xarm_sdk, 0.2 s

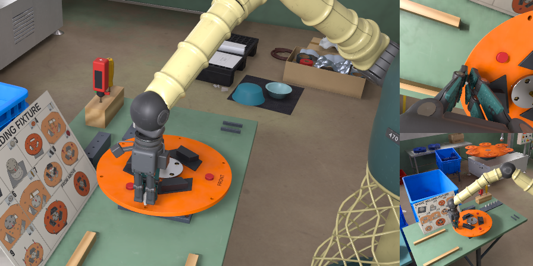R 898 -108 128, 1 0 -100, -65 -76 -1, 8. Base. Camera 1308 813 911, -44 -74 -51, -88 46 9
arm.set_servo_cartesian([897.6, -108.1, 128.2, -179.6, -0.2, -40.2])
arm.set_gripper_position(57)
base.move(0.0, 0.0, 0.0)

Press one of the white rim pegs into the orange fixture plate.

arm.set_servo_cartesian([897.3, -107.8, 127.5, -179.7, -0.2, -40.2])
arm.set_gripper_position(2)
